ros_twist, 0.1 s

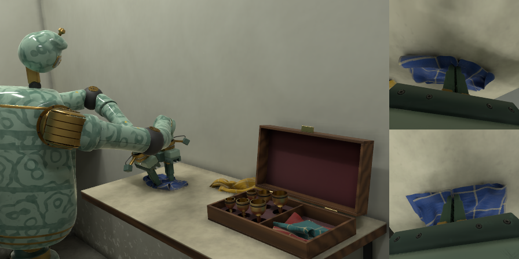R 576 23 14, 2 0 -100, 3 -100 1, 3. L 508 16 16, 39 1 -92, -2 100 1, 2. Base. Camera -373 -1504 586, 57 80 -21, 80 -59 -8

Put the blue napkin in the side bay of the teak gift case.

right_twist: {linear: {x: 0.000, y: 0.000, z: 0.020}, angular: {x: 0.00, y: 0.00, z: 0.00}}
right_gripper: {position: 0.005}
left_twist: {linear: {x: 0.001, y: -0.001, z: 0.025}, angular: {x: 0.00, y: 0.00, z: 0.00}}
left_gripper: {position: 0.000}
cmd_vel: {linear: {x: 0.000, y: 0.000}, angular: {z: 0.00}}
